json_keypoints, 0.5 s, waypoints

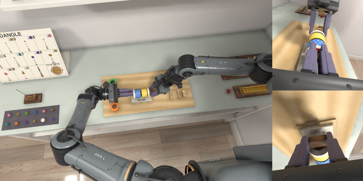R 463 172 890, 1 43 -90, -100 1 0, 37. L 466 300 909, -2 -99 -14, -100 2 0, 10. Base. Camera 140 308 1752, 37 -5 -93, -14 -99 -1
{"right": {"points": [462.2, 120.2, 998.6, 491.5, 171.4, 890.3, 434.8, 172.2, 890.2]}, "left": {"points": [468.2, 418.3, 925.8, 451.4, 299.8, 908.6, 481.3, 299.4, 908.6]}, "base": [0.0, 0.0, 0.000]}

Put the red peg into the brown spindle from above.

{"right": {"points": [462.4, 121.4, 998.7, 501.2, 172.2, 890.3, 425.5, 173.3, 890.2]}, "left": {"points": [468.1, 418.0, 920.2, 439.5, 299.6, 902.9, 493.3, 298.8, 902.9]}}
